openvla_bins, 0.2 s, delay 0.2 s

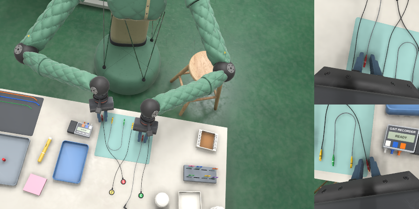R -269 72 1528, -5 75 66, -97 11 -21, 20. L -73 172 1516, -20 74 64, -98 -19 -7, 19. Camera 1465, 15 -40 -90

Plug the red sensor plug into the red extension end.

129 128 128 127 126 129 0 128 128 129 128 127 130 0
